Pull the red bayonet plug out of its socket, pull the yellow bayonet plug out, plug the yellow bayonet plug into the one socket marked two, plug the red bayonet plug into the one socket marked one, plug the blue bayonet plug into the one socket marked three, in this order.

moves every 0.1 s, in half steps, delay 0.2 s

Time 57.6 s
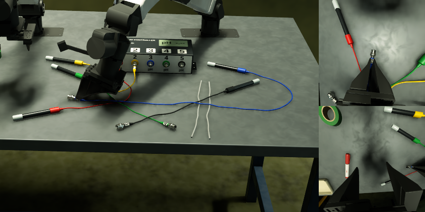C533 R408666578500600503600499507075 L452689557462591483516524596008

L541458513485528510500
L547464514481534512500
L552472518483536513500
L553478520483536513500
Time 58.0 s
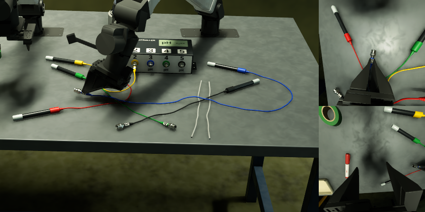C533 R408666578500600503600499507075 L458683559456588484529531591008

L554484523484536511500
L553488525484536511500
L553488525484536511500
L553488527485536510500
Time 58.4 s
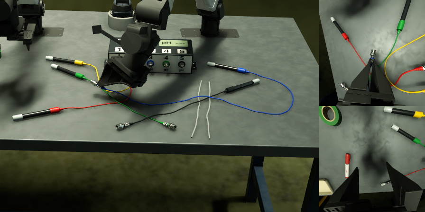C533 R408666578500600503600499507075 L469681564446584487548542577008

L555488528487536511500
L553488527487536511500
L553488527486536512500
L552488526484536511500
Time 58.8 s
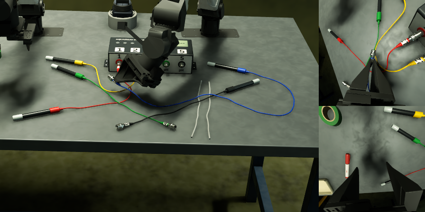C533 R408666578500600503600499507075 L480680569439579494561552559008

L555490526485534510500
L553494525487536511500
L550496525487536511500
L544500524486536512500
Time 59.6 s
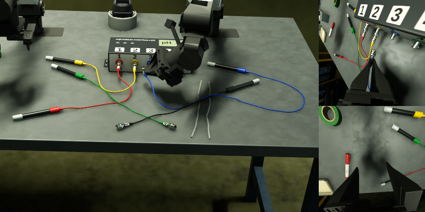C533 R408666578500600503600499507075 L499680579430571512572568514008

L513508522492512505500
hold
hold
hold
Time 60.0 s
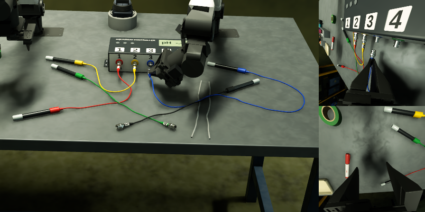C533 R408666578500600503600499507075 L501683584430569518570571499008

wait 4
L501492498496500502500
hold
L500494500
hold
hold
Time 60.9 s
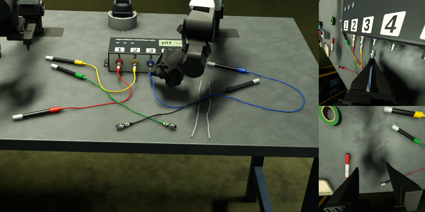C533 R408666578500600503600499507075 L501683584430569518570572499008

hold
hold
hold
hold
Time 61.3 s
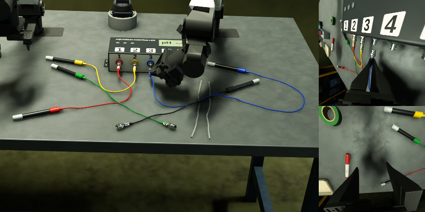C533 R408666578500600503600499507075 L501683584430569518570572499008

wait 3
L497494505499502502500
L494494510
L496494511
L495492513498502503500
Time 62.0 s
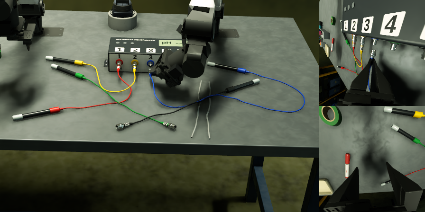C533 R408666578500600503600499507075 L501683585430569519570572499008

L495492513
L497494512
L500494512500500500500
L503492511503500499500
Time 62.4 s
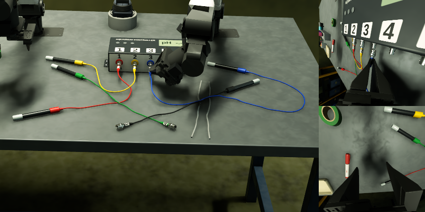C533 R408666578500600503600499507075 L500683587429568519569572498008

L504490512504500500500
L501488517507500500500
L501488522509500501500
L503488525512500500500
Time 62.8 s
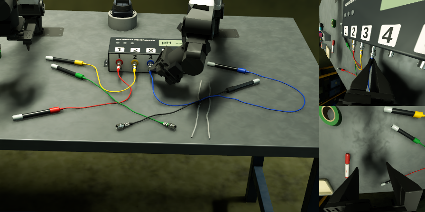C533 R408666578500600503600499507075 L501683588430568519569572498008

hold
L503490523
hold
hold
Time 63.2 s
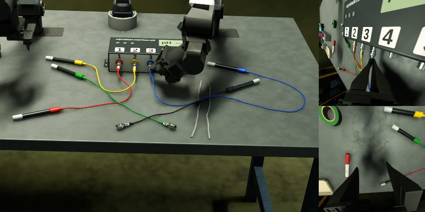C533 R408666578500600503600499507075 L501682589429568519569572499008

hold
hold
hold
hold
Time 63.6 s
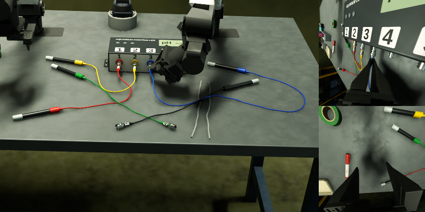C533 R408666578500600503600499507075 L501683589429568519569572499008

hold
hold
hold
hold
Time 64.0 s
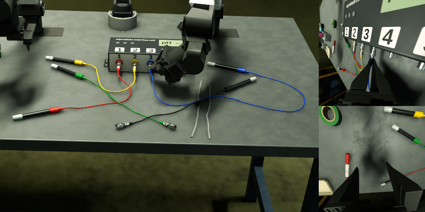C533 R408666578500600503600499507075 L501683589429568519569572499008

L498484550525502497500
L493482573537504492500
L497480568535504481500
L497478563530504469500
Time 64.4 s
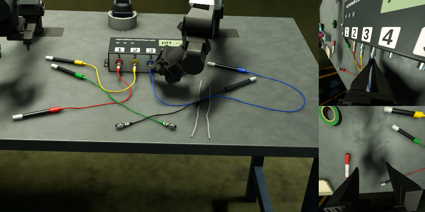C533 R408666578500600503600499507075 L500683589429568520569572499008

L499480564530506462500
L499480567533504461500
L500482570534504460500
L501482573536504459500
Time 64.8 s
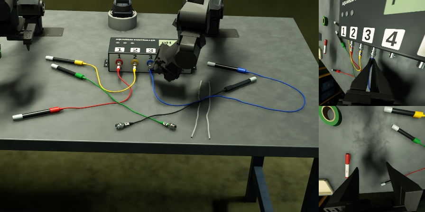C533 R408666578500600503600499507075 L500682589442579520581559499008

L502482574536504459500
L502480574537502462500
L503480576536502459500
L502480571534502462500
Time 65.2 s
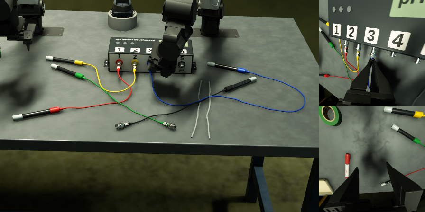C533 R408666578500600503600499507075 L500683589463591520593538499008

L501486545522500476500
L500492519510498492500
L501494514507500504500
L501494514506500513500
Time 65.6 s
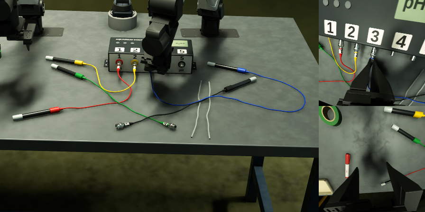C533 R408666578500600503600499507075 L500683589479596519598521500008

L501492514507500520500
L501492514506500525500
L502492513505500531500
L502492513504500535500
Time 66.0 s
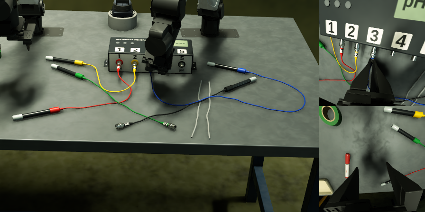C533 R408666578500600503600499507075 L501682588471594519595530500008

L502492513504502540500
L502494513504502540500
L502496513504502540500
L502498513504500540500
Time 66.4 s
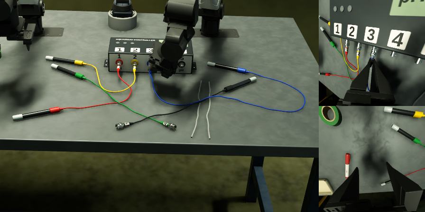C533 R408666578500600503600499507075 L501682588449584518585552499008

L502498513504500540500
L502498515507502535500
L499494537517504522500
L497488559528504508500
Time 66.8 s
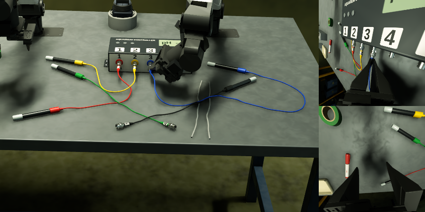C533 R408666578500600503600499507075 L501683589428567518568573498008

L499484572539502498500
L499482588548502494500
L499478602555504494500
L499474611562504493500
